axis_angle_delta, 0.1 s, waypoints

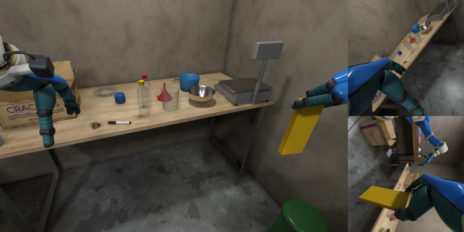R 427 -329 316, 71 0 -71, 0 100 0, 32, tips 15 14 124, 16 78 126, 6 45 63. L 460 192 283, 0 0 -100, -100 0 0, 96, tips 15 12 123, 21 -106 124, 4 -106 125. Base. Head -6 31. Camera 140 -10 482, 85 -8 -52, -10 -100 0

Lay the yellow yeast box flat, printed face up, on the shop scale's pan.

right position: 0.0 0.0 0.0; rotation: 0.42 -0.02 -0.91 0.3; gripper: 1.7; thumb: 0.1 2.0 -0.4; index: 0.2 -2.1 -0.4; middle: 0.0 0.0 0.0
left position: 0.0 0.0 0.0
base: 3.9 -0.5 0.5
head: -0.2 0.0
